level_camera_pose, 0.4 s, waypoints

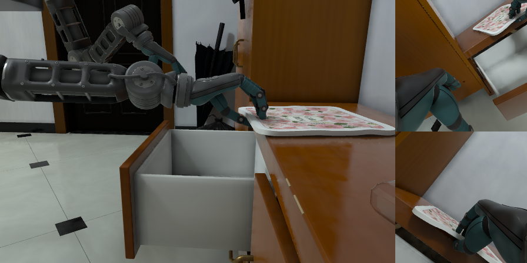R 113 120 591, 71 70 4, 70 -71 3, 14, tips 15 32 125, 21 60 126, 4 61 126, -13 58 122. L -103 96 924, 0 100 0, -100 0 -1, 96, tips 15 12 123, 21 -106 124, 4 -106 125, -13 -107 122. Camera 625, 0 25 97, 100 0 0
R528530398571570504570429503014t500500500i500500500m500500500r500500500 L474524481500600500400500499096t500500500i500500500m500500500r500500500

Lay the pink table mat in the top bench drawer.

R528529398571570504570429503000t500504499i500489499m500490499r501490499
